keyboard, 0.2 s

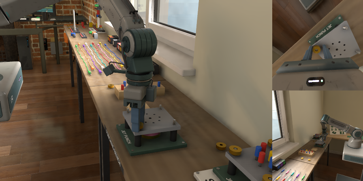R 11 351 669, 0 100 0, 30 0 96, 35. Base. Camera 428, 1 35 94, 100 -2 0

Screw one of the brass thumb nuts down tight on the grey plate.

> s1 q23 z7
